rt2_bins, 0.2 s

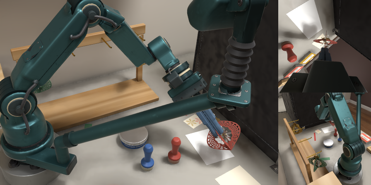R 152 -403 101, -31 -71 -63, 26 -70 66, 1. Camera -378 -377 578, 76 24 -60, 31 -95 2

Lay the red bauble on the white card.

0 129 128 112 128 128 130 254
